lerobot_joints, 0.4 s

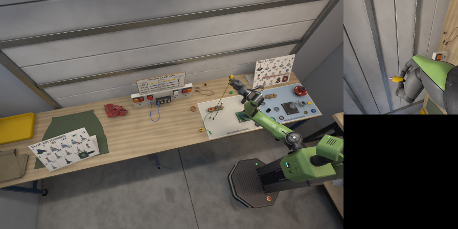R joints 66 55 108 -92 153, 483 -563 660, 82 -35 45, -8 -84 -53, 2, tips 17 34 106, 20 58 107, 6 46 62, -10 43 56. Torso joints 637. Base. Camera 963 127 1600, -7 -46 -89, -99 14 0
{"j1.pos": 66.4, "j2.pos": 55.4, "j3.pos": 108.0, "j4.pos": -91.9, "j5.pos": 153.1, "grip.pos": 3, "thumb_x.pos": 17.2, "thumb_y.pos": 34.1, "thumb_z.pos": 106.0, "index_x.pos": 19.9, "index_y.pos": 57.5, "index_z.pos": 107.0, "middle_x.pos": 6.0, "middle_y.pos": 45.5, "middle_z.pos": 62.1, "ring_x.pos": -10.2, "ring_y.pos": 43.0, "ring_z.pos": 55.7, "t1.pos": 636.6, "forward.pos": 0.0, "left.pos": 0.0, "turn_left.pos": 0.0}

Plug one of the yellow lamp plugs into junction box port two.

{"j1.pos": 66.4, "j2.pos": 55.2, "j3.pos": 108.0, "j4.pos": -91.8, "j5.pos": 153.1, "grip.pos": 0, "thumb_x.pos": 20.0, "thumb_y.pos": 50.9, "thumb_z.pos": 96.3, "index_x.pos": 21.4, "index_y.pos": 42.4, "index_z.pos": 96.9, "middle_x.pos": 6.0, "middle_y.pos": 45.5, "middle_z.pos": 62.1, "ring_x.pos": -10.1, "ring_y.pos": 42.2, "ring_z.pos": 56.2, "t1.pos": 636.6, "forward.pos": 0.0, "left.pos": 0.0, "turn_left.pos": 0.0}
